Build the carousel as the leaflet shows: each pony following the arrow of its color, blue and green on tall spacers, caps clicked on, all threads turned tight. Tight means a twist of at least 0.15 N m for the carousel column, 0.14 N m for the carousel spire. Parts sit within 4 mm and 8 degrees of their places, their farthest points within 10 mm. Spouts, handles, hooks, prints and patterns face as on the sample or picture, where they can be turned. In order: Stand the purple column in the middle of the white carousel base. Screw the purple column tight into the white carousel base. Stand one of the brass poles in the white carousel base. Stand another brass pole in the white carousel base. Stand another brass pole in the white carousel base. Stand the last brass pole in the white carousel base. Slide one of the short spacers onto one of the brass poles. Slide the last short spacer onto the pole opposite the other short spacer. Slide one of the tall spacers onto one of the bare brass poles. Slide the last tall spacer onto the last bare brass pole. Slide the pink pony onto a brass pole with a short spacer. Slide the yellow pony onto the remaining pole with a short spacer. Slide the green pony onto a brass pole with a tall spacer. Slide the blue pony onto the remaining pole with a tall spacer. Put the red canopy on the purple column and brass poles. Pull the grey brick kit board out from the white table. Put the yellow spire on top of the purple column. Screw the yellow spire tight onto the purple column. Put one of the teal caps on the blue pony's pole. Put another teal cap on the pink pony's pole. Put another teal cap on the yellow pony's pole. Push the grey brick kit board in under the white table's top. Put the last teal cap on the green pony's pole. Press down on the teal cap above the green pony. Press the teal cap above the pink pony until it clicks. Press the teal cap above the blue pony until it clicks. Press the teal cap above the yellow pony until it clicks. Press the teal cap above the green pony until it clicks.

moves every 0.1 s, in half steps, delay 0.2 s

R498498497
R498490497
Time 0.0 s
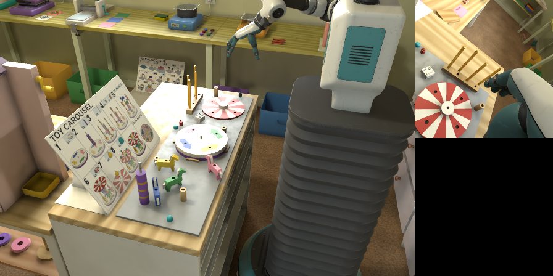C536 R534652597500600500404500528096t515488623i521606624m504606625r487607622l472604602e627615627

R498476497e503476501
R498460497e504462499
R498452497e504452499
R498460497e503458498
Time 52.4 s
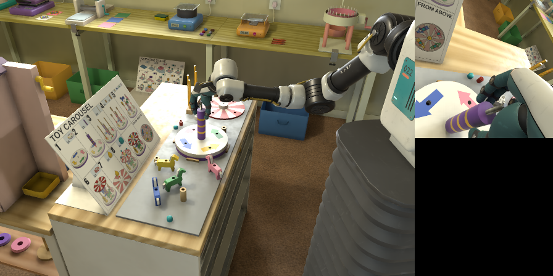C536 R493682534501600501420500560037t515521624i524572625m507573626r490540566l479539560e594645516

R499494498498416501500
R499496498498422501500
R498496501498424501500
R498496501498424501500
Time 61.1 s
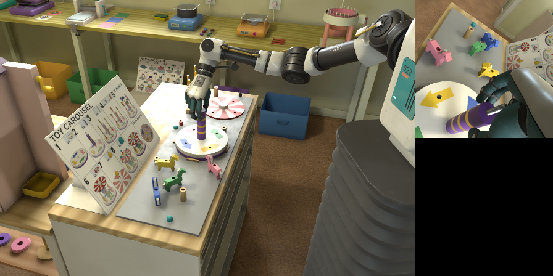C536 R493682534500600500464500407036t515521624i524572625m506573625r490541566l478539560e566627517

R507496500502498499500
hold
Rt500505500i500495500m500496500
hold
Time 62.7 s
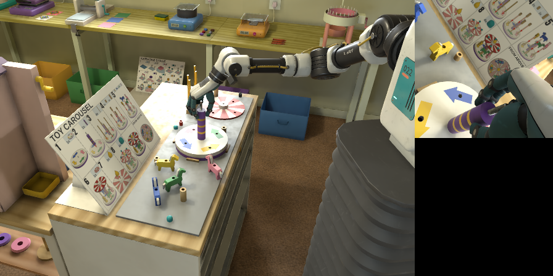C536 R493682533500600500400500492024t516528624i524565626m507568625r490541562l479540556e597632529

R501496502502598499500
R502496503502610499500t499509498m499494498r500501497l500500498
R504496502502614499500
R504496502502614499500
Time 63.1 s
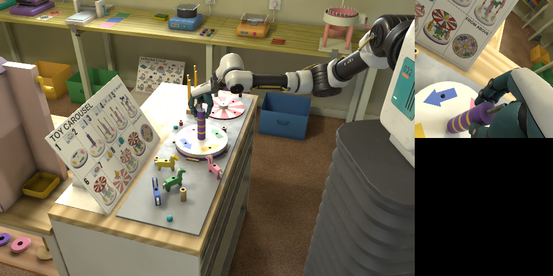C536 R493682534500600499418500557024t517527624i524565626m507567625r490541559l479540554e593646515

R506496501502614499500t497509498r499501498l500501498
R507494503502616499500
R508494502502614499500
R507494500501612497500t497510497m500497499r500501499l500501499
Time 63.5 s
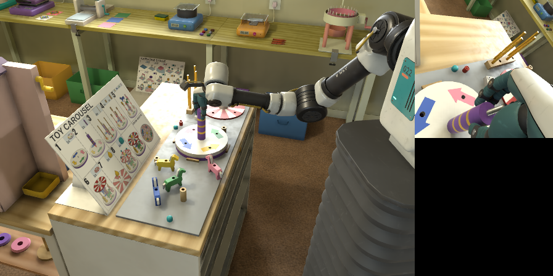C536 R492682534499600499486501599024t517526624i524565626m506566625r490542556l478541551e575651495

R509494499501606497500
R509494499501600497500
R509494499501586497500
R509494499499574498500
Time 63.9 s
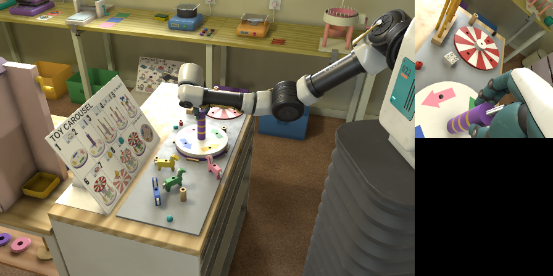C536 R493682534499600500559500581024t516526624i524564625m506566625r490543556l478542551e555639487

R509494496500548500500
hold
hold
hold
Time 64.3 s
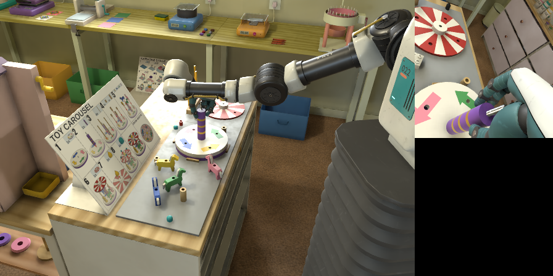C536 R493682534500600501584500555024t516526624i524564625m506566625r490543556l478542550e545627485

Rt498507499i499497499m500498500
Rt500501500i500499500m500499500
Rt500498500i500502500m500502500
Rt500497500i500504500m500505500
R504498499t500496500i500505500
Rm500504500
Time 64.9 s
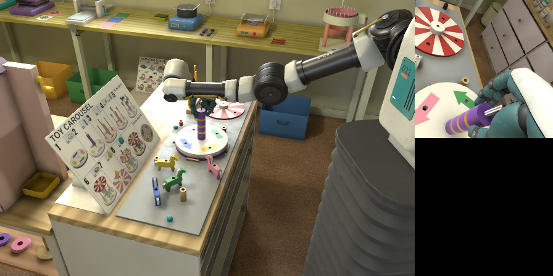C536 R493681534500600501584499555028t516523625i524566626m506566625r490543556l478542550e545627485

Ri500503500r500500501
Rt499501500i500503500r500497503l500499501
Rr500498506l501498505
Rm500501501r500499504l500498504
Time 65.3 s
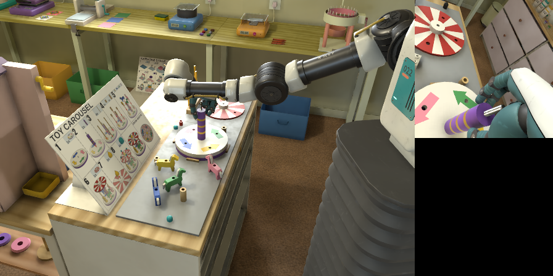C536 R493682534500600500584500555036t516520625i524571626m506571625r490542556l478542551e545627485

R503496498500490500500i499500500r500500506l501499506
R504496499500466500500m500501500
R504496499500440500500r500500504l501500504
R504496499500420500500r500500502l500500502
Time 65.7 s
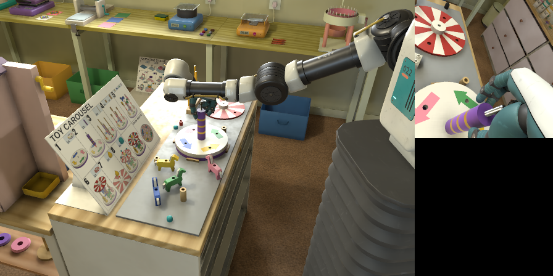C536 R493682534500600500581500559036t515521625i524572626m506572626r490540563l478539556e548631486

R502496499500406500500
R502496499500398500500r500500501
R501496497501390502500
R501496497501386502500
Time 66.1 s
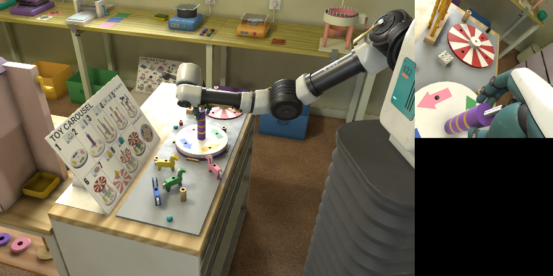C536 R493682534501600500533500594036t515521625i523572626m506572625r490540566l478539559e565646490

R501496497500386500500
R501496497500386500500
R501496497498388501500
R501496497498386501500
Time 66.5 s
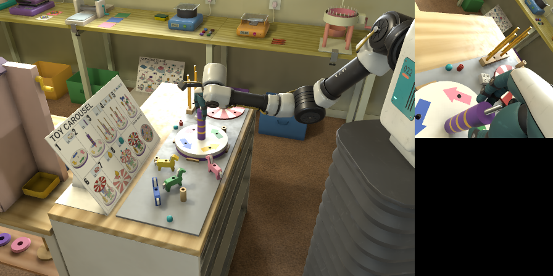C536 R493682534501600501454500589036t515521625i523572626m506573625r490540566l478539559e585651504

R499494498498386501500
R499494498498398501500
R499494498497412502500
R499496498498420501500
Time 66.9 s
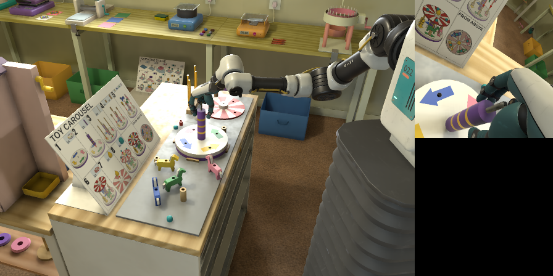C536 R493682534501600501404500527036t515521625i523572626m506573625r490540566l478539559e597638524

R500496500498424501500
R498496501498424501500
R500496500500426500500
R501496497500422500500
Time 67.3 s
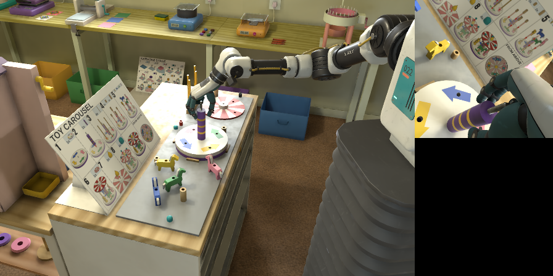C536 R493682534500600501405500470036t515521625i523572626m506573625r490540566l478539559e594630530

R501496497500418500500
R499496496500416500500
R501496494500420500500
R503496493500432500500
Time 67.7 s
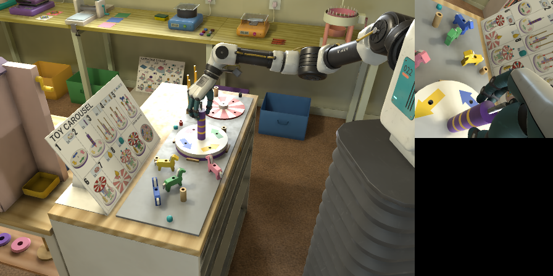C536 R493682534500600500436500423036t515521625i523572626m506573625r490540566l478539559e577629523

R503494493500458500500
R505494497502484499500
hold
hold
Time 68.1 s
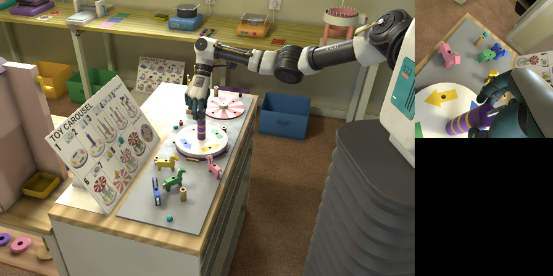C536 R493682533499600499471499404036t515521625i523572626m506573625r490540566l478539559e563625516

R503496498
hold
hold
R501496497
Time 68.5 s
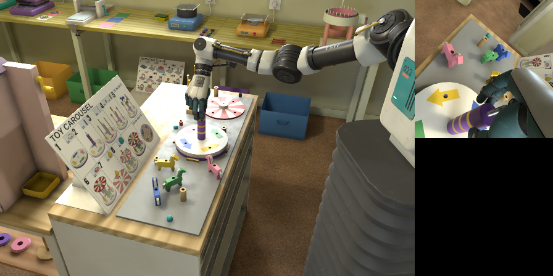C536 R493682534500600500471500404036t515521625i523572626m506573625r490540566l478539559e563625516

R502496496
hold
hold
Rt500502500i500498500m500499500
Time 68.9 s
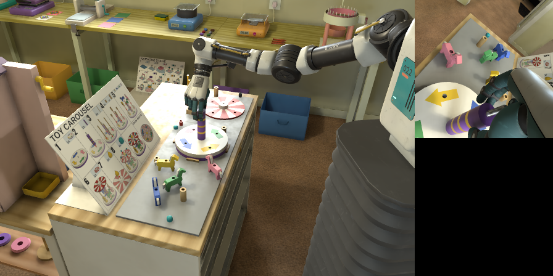C536 R493682533500600500471500404036t515521625i523572626m506573625r490540566l478539559e563625515

Rt500506500i500494500m500495500
hold
R503496498t500501500i500494500m500495500
Ri500494499m500495500
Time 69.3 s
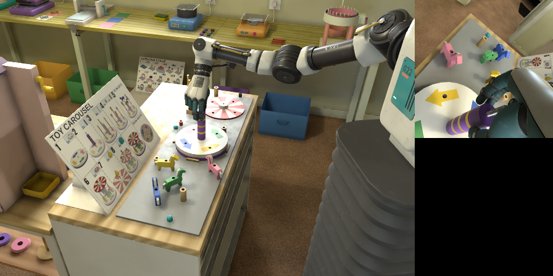C536 R493682534500600500471500404029t515524625i523567626m506569625r490540566l478539559e563625515

Ri500494499m500495500
Ri500499499m500495500
Rt500505499i500499500m500500499
Rt500510498i499497499m500499499r500500498l501500499
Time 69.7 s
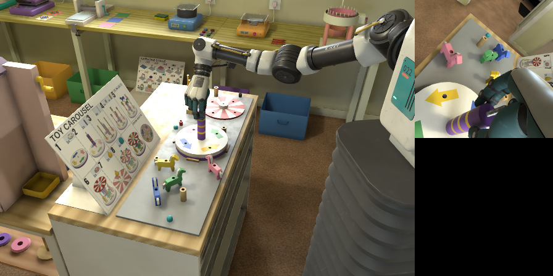C536 R493682533500600500471500404026t515523625i524564625m506564626r490540566l478539559e563625515

R503496501500516500500t500508498m500500499r500500497l501500497
R503496501500544500500t500507499m500498499
R504496499501566502500r500500497
R504494499501578502500i499495499m500496499r500500497l500500498
R503494501500582500500t500507499i499494499l500500498
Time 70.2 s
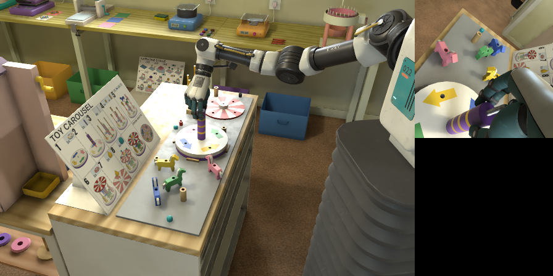C536 R493682534500600500452500412025t515525624i524565626m506566625r490540563l479539557e575629521

R503496501498582501500r500500497l500500498
R502496499498580501500m500495498l500501498
R502496499500576500500r500501498
R502496499501576502500t501506498
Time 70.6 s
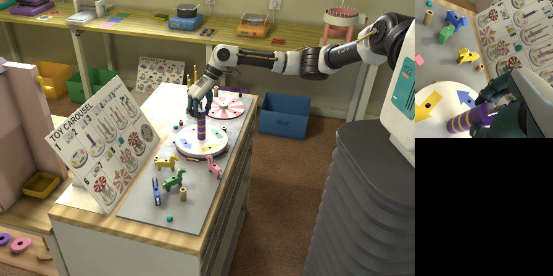C536 R493682534500600500412500452025t515526625i524565626m506566625r490540560l479540554e592630529

R503496501501578502500
R503494501501580502500r500501499l500501499
R503496501502592499500
R503496501502604499500
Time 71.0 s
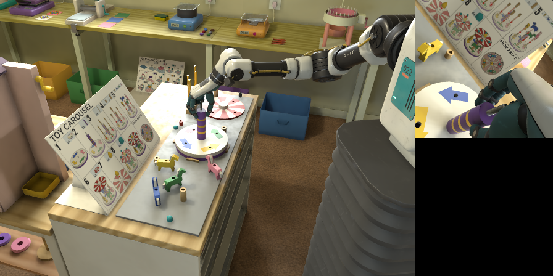C536 R493682534500600499400500506025t515526624i524565626m506566625r490541559l479540553e598636526

R503494501502612499500
R503496501502614499500
R504496499502616499500
R504494499502614499500
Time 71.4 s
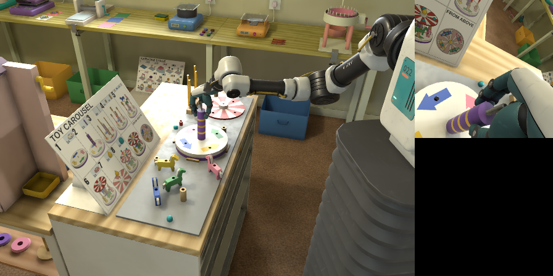C536 R493682534500600499431500572025t516526624i524565626m506565625r490542558l478541552e587650507

R504494499502614499500
R506494498502612499500
R506494498502610499500
R505494497502604499500
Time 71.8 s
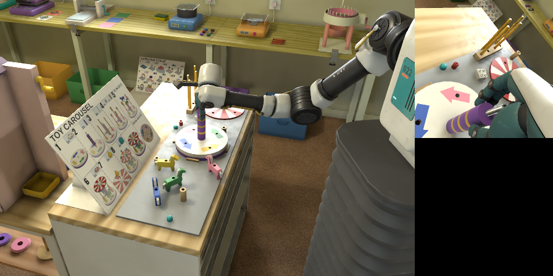C536 R493682534500600500506500600025t516525624i524564626m506565625r490542558l478541552e567647490

R505494497500592500500
R505494497500580500500
R505494497500562500500
R505494497500534500500
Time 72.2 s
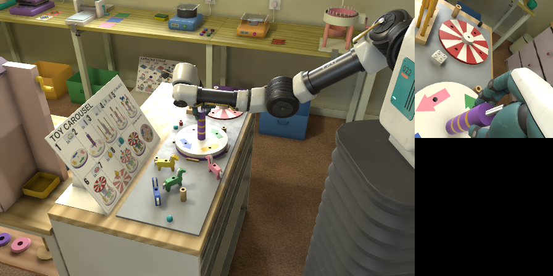C536 R493682534500600500570500571025t516525624i524564626m506565625r490542558l478541552e549632486

hold
hold
Rm500498499r499501499
Rt500503500i500498500m500499500r500500499
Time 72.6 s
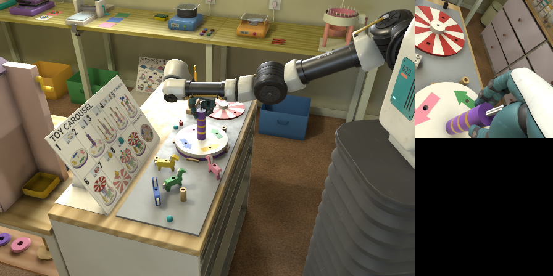C536 R493682534500600500584500554025t516525624i524564626m506565625r490542558l478541552e545626485

Rt500499500i500501500m500501500r500499500
Rt500497500i500503500m500503500r500500501
Rt500495500i500504500m500504500
Rt500495500i500508499m500506500r500500502l500499502
Rt500499500i500506499l500499504
Rt499501500r500500502
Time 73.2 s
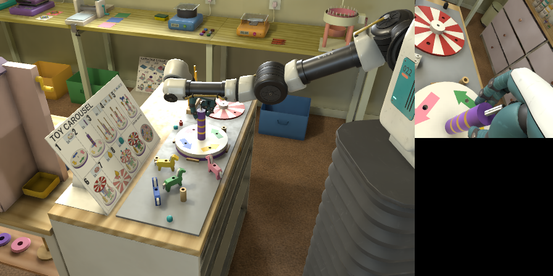C536 R493681534500600500584500555032t516521624i524568626m506568625r490542558l478541552e545626485

Ri500501500r500500502l500500503
R503496501500482500500i500499500
R504496499500456500500r500500502l500500502
R505496497500434500500r500500502
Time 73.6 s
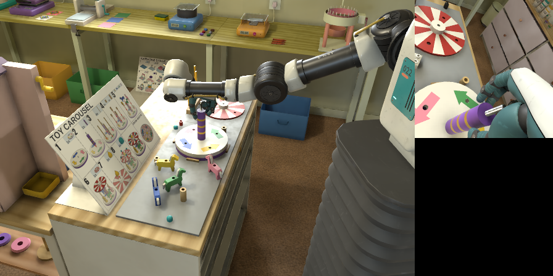C536 R493682534500600500583500556037t515521624i524573625m506572625r490541561l478540556e546628485

R503496498500416500500
R502496499500404500500r500500502
R502498499500394500500r500500502l501499501
R502496499501390502500
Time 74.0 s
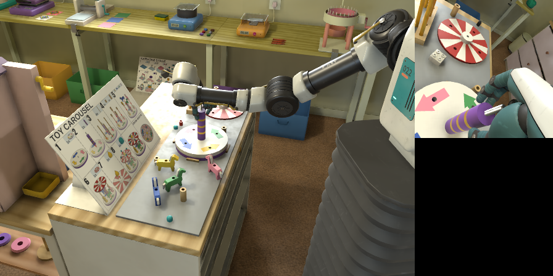C536 R493682534500600500545500589036t515521624i524572625m506572625r490541563l478540558e561644488

R502496499501388502500r500499501
R501496497500386500500r500499501l500499501
R499496498498386501500
R499496498498386501500
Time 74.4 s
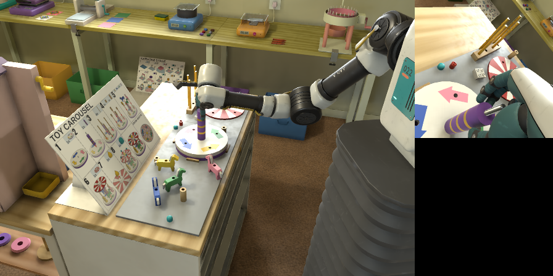C536 R493682534500600501467499595036t515521624i524572625m506572625r490541565l479539559e582651500

R499496496498388501500
R499494496498390501500
R501494497498402501500
R499494498498416501500
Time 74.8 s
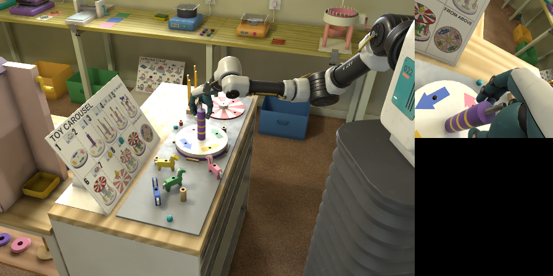C536 R493682534501600501408500540036t515521624i524572625m506572625r490540566l478539560e596641521

R499496498498422501500
R498496501498424501500
R498496501498426501500
R500494500500424500500
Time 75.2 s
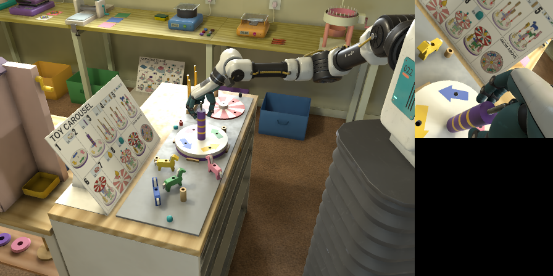C536 R493682534500600501402500479036t515521624i524572625m506572625r490540566l478539560e595631529

R501494497500420500500
R501496497500418500500
R501498494500420500500
R501496494500424500500
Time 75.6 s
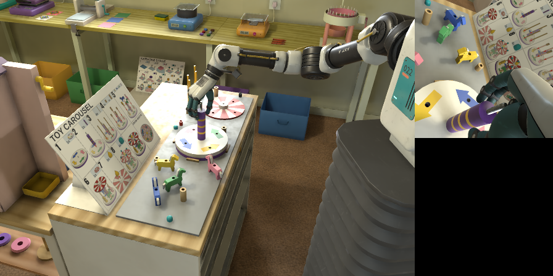C536 R493682534500600500428500430036t515521624i524572625m506572625r490540566l478539560e581630524

R501496494500438500500
R504494495500464500500
hold
hold
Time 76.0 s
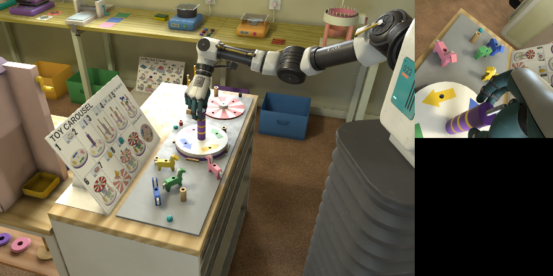C536 R492682533499600499470499405036t515521624i524572625m506572625r490540566l478539560e563625515

hold
R503496498
Rt500504500i500497500m500497500
Rt500505500i500495500m500496500
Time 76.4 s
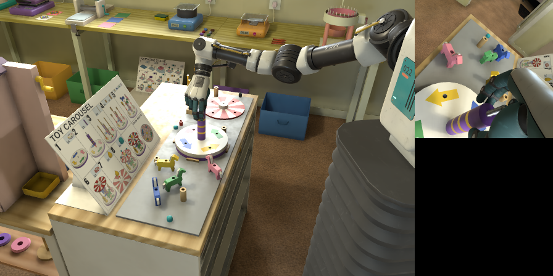C536 R493682534500600499471499404036t515521624i524572625m506572625r490540566l478539560e563625515

R502496496t500505500m500496500
Rt500500499i500495500m500496500
Rt500499500i500495500m500496500
Ri500495500m500496500
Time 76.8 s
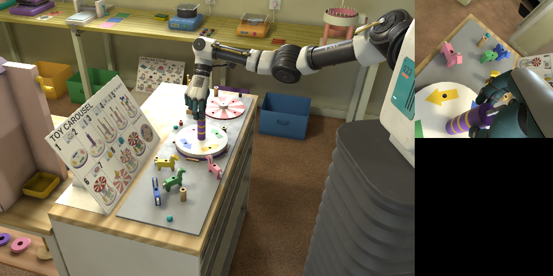C536 R493682534500600500471499404029t515524625i524567625m506568625r490540566l478539560e563625515

Ri500498500m500496500
Ri500501500m500495500
Rt500505499i499498499m500500499
Rt500509498i499496499m500499499r500500498l501501498
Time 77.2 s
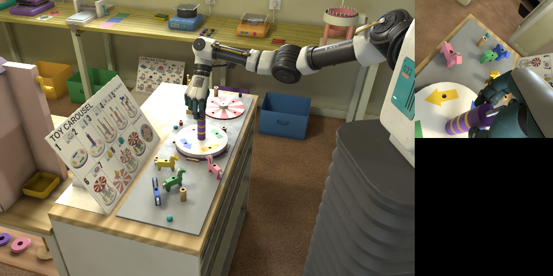C536 R492682533500600500471499404027t515522625i524565625m506564626r490540566l478539560e563625515

R503496498502502499500t500506499i499497500r500500497
R503496498502518499500l501500497
R503496498500538500500t500505499i500496499m500497499r500500497l500500498
R503496501501562502500l500500498
R503496501501582502500t501506499r500501498l500501498
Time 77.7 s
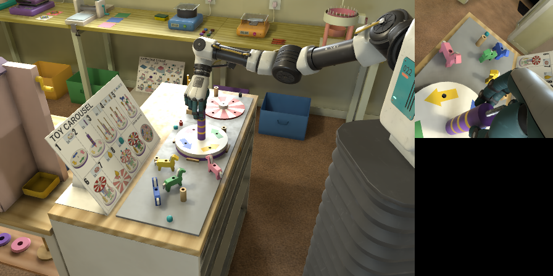C536 R492682534500600500463500407025t515524624i524564626m506565625r490540563l479539557e568628518

R504496499498588501500t501507499i499495499r500501498l500501498
R504496499498584501500m500496499r500501498l500501498
R502496499500580500500r499501498l500501498
R502496499501578502500r499501498l500501498
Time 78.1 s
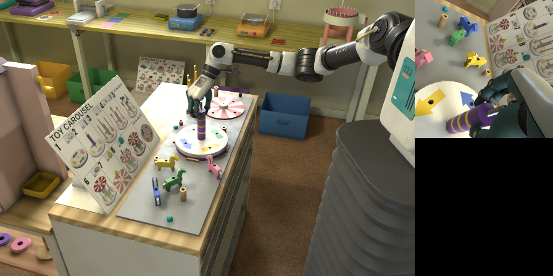C536 R493682534500600500419500441025t514525624i524564626m506565625r490541560l479540555e589630528

R502496499499576503500
R503496498500578500500
R503496498500586500500
R502496499500594500500
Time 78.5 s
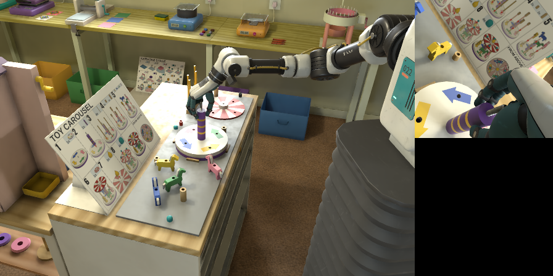C536 R492682534500600500400500492025t514525624i524564626m507565626r490542558l478541553e597634527

R502498499502600499500
R502498499502604499500t502505499m499495498
R503498498502606499500
R503498498502608499500
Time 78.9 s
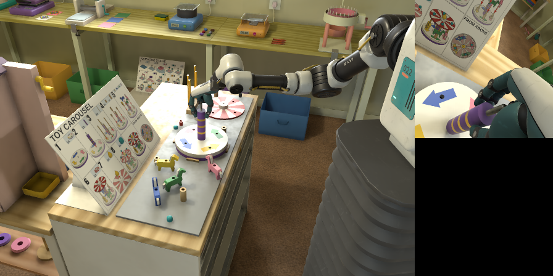C536 R492682534500600499417500556025t515525624i524564626m507565626r490542558l478541553e592647512

R503498498501610497500
R503498498501606497500
R505496497501590497500
R504496495501568497500
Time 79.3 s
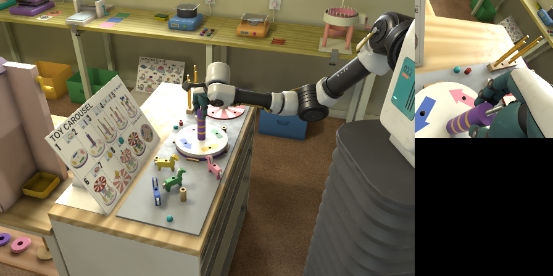C536 R493682534499600499480501598025t516525624i524564626m506564625r490542558l478541553e574650494

R504496495501540497500
R504496495502516499500
hold
hold
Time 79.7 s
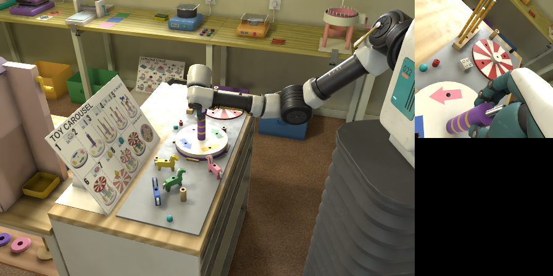C536 R493682534500600500521500598024t516525624i524564626m506564625r490542558l478541553e565647489

Rm500497499
Rt500502500i499498500m500499500
Rt500499500i500501500m500501500
Rt500497500i500503500m500503500
Rt500495500i500504500m500505500
Ri500508499m500507500r500499502l500499502
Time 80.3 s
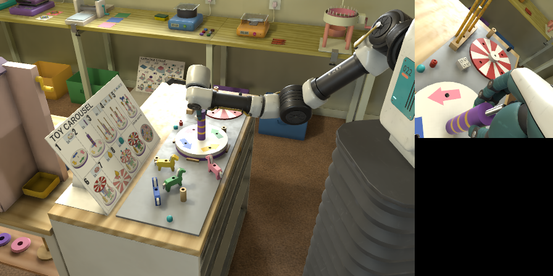C536 R493682534500600500522500598027t516524624i524566626m506566625r490542558l478541553e565647489

Rt499499500i499507499m500505500r500499505l500499504
Ri499504499r500499504
Ri499500500r500500504l501499504
R502496499500484500500t500501500i500499500l501499503
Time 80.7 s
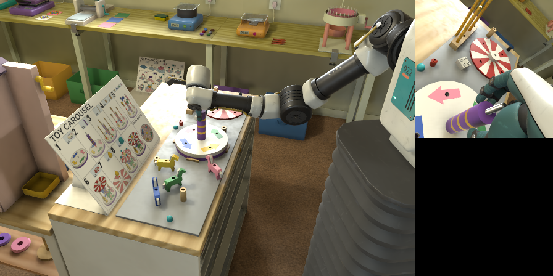C536 R493682534500600500522500598038t515520624i524573625m506572625r490541561l478540555e565647489

R502496499500462500500r500500502l501499503
R503496501500434500500m501500500r500500502
R503496501500412500500
R502496499500402500500r500499501
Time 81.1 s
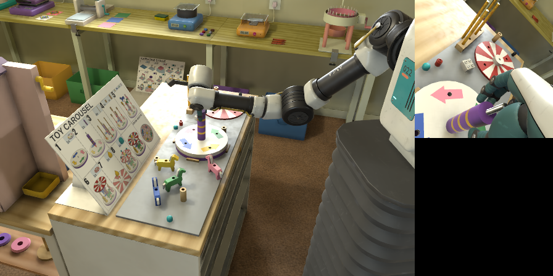C536 R493682534500600500504500600036t515521624i524573625m506572625r490541564l479539559e572650493

R501496497499400503500
R501494497499414503500
R502494496500436500500
R499496496500462500500
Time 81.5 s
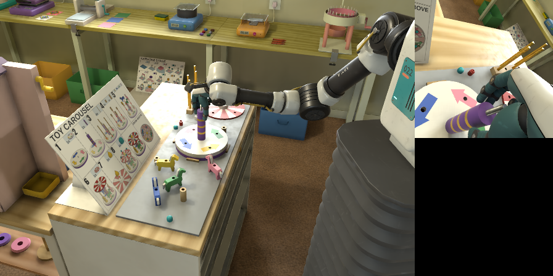C536 R493682534500600500439500579036t515521624i524573625m507572625r490540566l479539560e588650508

hold
hold
hold
R502496499
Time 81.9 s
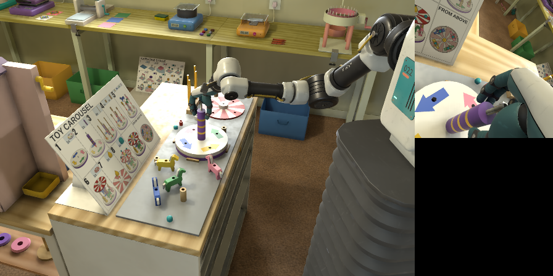C536 R493682534500600500422500563036t515521624i524573625m507572625r490540566l479539560e592647512

hold
R503496501
R501498502
hold
